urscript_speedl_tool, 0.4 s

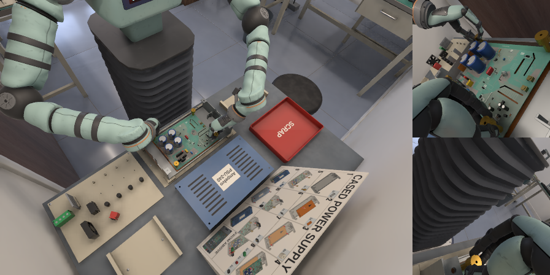R -137 683 371, -1 100 0, 28 0 96, 9, tips 12 27 104, 18 49 105, 3 49 105. L 94 685 388, 1 100 0, 89 -1 45, 8, tips 14 -29 105, 18 -50 106, 4 -50 105. Base. Camera 731, 7 88 48, 100 -8 0

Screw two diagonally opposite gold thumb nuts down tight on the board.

speedl(in_tool([-0.002, -0.001, -0.001, 0.00, 0.00, 1.11]), a=5) # right
rq_move(255) # right
set_thumb([0.000, 0.004, -0.002]) # right
set_index([-0.001, -0.004, -0.002]) # right
set_middle([0.000, -0.004, -0.001]) # right
speedl(in_tool([-0.001, -0.001, 0.001, 0.02, -0.02, 1.12]), a=5) # left
rq_move(255) # left
set_thumb([0.000, 0.000, 0.000]) # left
set_index([0.000, 0.003, -0.001]) # left
set_middle([0.000, 0.000, 0.000]) # left
set_base([0.000, 0.000, 0.000])
